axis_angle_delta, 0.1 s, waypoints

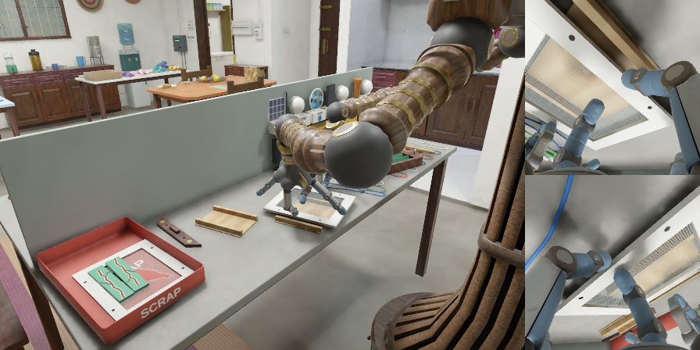R 497 197 835, -14 44 -89, -28 84 46, 13, tips 0 -16 179, 146 0 158, 0 16 179, -146 0 158. L 433 395 858, 8 -24 -97, -30 92 -26, 36, tips 0 28 179, 146 0 157, 0 -28 178, -145 0 159. Base. Camera -245 1143 1397, 69 -61 -39, -67 -74 -3

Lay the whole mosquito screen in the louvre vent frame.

right position: -0.1 0.0 -0.6; rotation: -0.94 -0.17 -0.29 0.1; gripper: 1.3; thumb: 0.0 0.0 0.0; index: -0.1 0.0 0.1; middle: 0.0 0.0 0.0; ring: 0.1 0.0 0.0
left position: 0.0 0.1 -0.4; rotation: -0.36 -0.93 -0.09 0.3; gripper: 3.6; thumb: 0.0 0.0 0.0; index: -0.1 0.0 0.2; middle: 0.0 0.0 0.0; ring: -0.1 0.0 -0.1
base: 0.0 0.0 0.0
